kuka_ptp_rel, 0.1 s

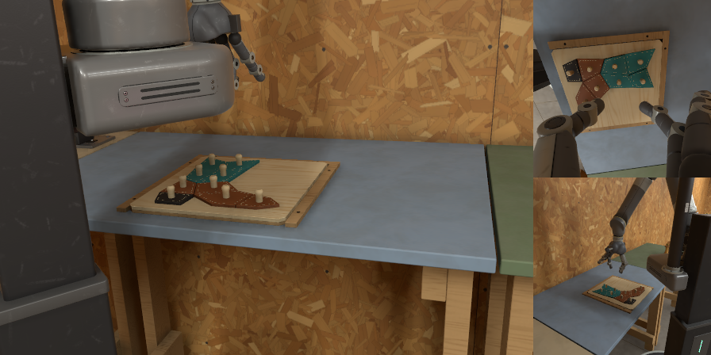R joints -48 15 2 135 -13 31 15, 317 289 183, 6 2 -100, 86 51 7, 59, tips 0 -42 176, 30 118 163, 0 40 178, -30 125 157. Torso joints 881. Base. Camera -173 -687 366, 49 81 -31, 85 -53 -5

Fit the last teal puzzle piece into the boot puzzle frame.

END
